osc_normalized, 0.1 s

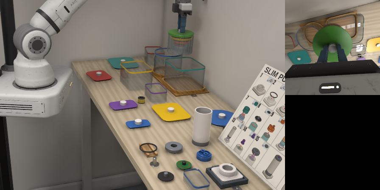R 625 371 255, 0 0 -100, 26 -97 0, 25. Base. Camera 490 -1417 671, -1 92 -38, 100 3 4

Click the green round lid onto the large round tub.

[-0.019, 0.049, 0.000, 0.000, 0.000, 0.000, 0.99, 0.000, 0.000, 0.000]
